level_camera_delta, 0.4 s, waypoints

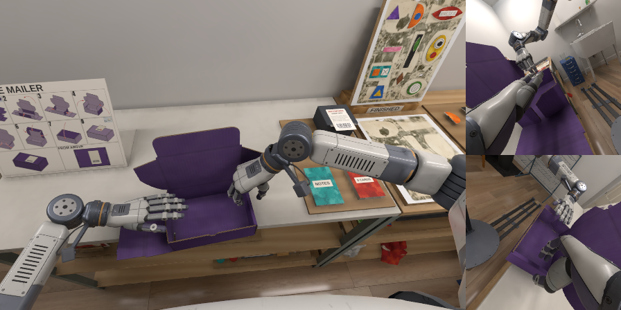R 46 554 282, 6 100 1, -98 6 -19, 35, tips 16 20 124, 23 70 125, 6 70 124, -10 41 58, -22 40 53. L -204 609 216, 51 86 -4, -84 50 -20, 30, tips 55 -104 75, 27 -144 97, 4 -154 102, -18 -145 97, -40 -122 86. Base. Head -6 52. Camera 1502, 0 79 62, 100 0 0

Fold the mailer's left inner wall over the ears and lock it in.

R445497483500547503532t499485500i501517500m500517501r500499506l501499505 L412506444501487504499t500500500i500500500m500501500r500500500l499501500 B500500500
